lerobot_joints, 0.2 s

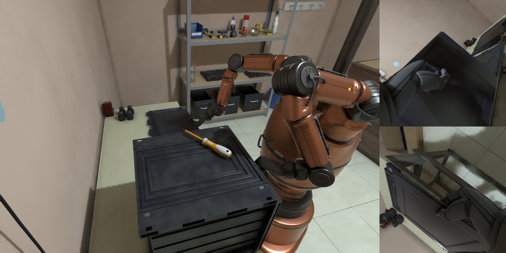R joints 61 77 15 92 163 49 -37, 478 -483 23, 93 -37 3, 0 -8 -100, 0, tips 12 32 104, 17 45 105, 2 44 105, -11 44 102. L joints -15 70 -57 134 127 106 -172, 408 171 208, 44 -36 -82, -63 53 -57, 0, tips 29 -54 86, 17 -36 53, 5 -33 54, -8 -32 49. Torso joints 288. Camera 776 612 788, -21 -78 -59, -97 26 1
{"right_j1.pos": 61.1, "right_j2.pos": 76.6, "right_j3.pos": 15.5, "right_j4.pos": 91.9, "right_j5.pos": 162.6, "right_j6.pos": 48.8, "right_j7.pos": -37.5, "right_grip.pos": 0, "right_thumb_x.pos": 11.7, "right_thumb_y.pos": 32.4, "right_thumb_z.pos": 104.0, "right_index_x.pos": 17.4, "right_index_y.pos": 44.6, "right_index_z.pos": 104.9, "right_middle_x.pos": 1.6, "right_middle_y.pos": 43.9, "right_middle_z.pos": 104.6, "right_ring_x.pos": -10.6, "right_ring_y.pos": 43.5, "right_ring_z.pos": 102.3, "left_j1.pos": -15.1, "left_j2.pos": 70.1, "left_j3.pos": -56.6, "left_j4.pos": 134.5, "left_j5.pos": 127.1, "left_j6.pos": 106.1, "left_j7.pos": -172.5, "left_grip.pos": 0, "left_thumb_x.pos": 28.9, "left_thumb_y.pos": -54.3, "left_thumb_z.pos": 85.9, "left_index_x.pos": 17.1, "left_index_y.pos": -35.8, "left_index_z.pos": 52.9, "left_middle_x.pos": 4.5, "left_middle_y.pos": -33.3, "left_middle_z.pos": 53.7, "left_ring_x.pos": -8.4, "left_ring_y.pos": -31.5, "left_ring_z.pos": 49.4, "t1.pos": 287.6}

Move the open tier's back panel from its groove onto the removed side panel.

{"right_j1.pos": 61.3, "right_j2.pos": 76.7, "right_j3.pos": 15.5, "right_j4.pos": 91.8, "right_j5.pos": 162.3, "right_j6.pos": 48.7, "right_j7.pos": -37.3, "right_grip.pos": 0, "right_thumb_x.pos": 15.3, "right_thumb_y.pos": 73.3, "right_thumb_z.pos": 75.1, "right_index_x.pos": 15.5, "right_index_y.pos": 19.6, "right_index_z.pos": 89.6, "right_middle_x.pos": 4.8, "right_middle_y.pos": 31.4, "right_middle_z.pos": 97.0, "right_ring_x.pos": -9.7, "right_ring_y.pos": 38.5, "right_ring_z.pos": 100.1, "left_j1.pos": -15.0, "left_j2.pos": 70.0, "left_j3.pos": -56.8, "left_j4.pos": 134.3, "left_j5.pos": 126.7, "left_j6.pos": 106.2, "left_j7.pos": -172.4, "left_grip.pos": 0, "left_thumb_x.pos": 28.9, "left_thumb_y.pos": -54.7, "left_thumb_z.pos": 85.6, "left_index_x.pos": 17.0, "left_index_y.pos": -35.7, "left_index_z.pos": 53.0, "left_middle_x.pos": 4.6, "left_middle_y.pos": -33.3, "left_middle_z.pos": 53.6, "left_ring_x.pos": -8.5, "left_ring_y.pos": -31.6, "left_ring_z.pos": 49.8, "t1.pos": 287.6}
